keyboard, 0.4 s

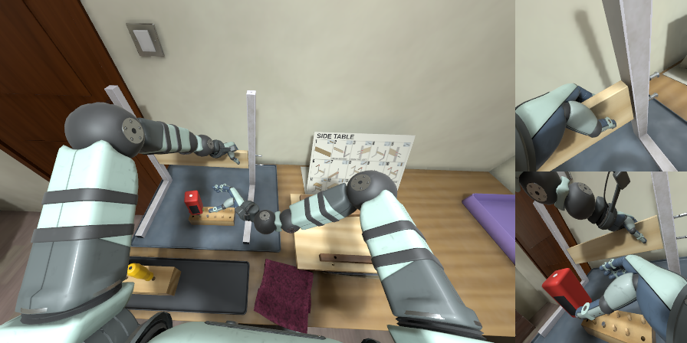R -144 512 318, -97 25 0, -1 -4 100, 76, tips 13 -5 104, 18 84 106, 3 84 105, -11 84 102. L -74 515 516, 46 89 -3, -6 0 -100, 9, tips 12 -22 105, 18 -44 105, 3 -44 105, -10 -44 102. Base. Head 6 48. Camera 698, 1 76 66, 100 -1 0

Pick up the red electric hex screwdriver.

R> a4 f3 s2 L> d1 x9
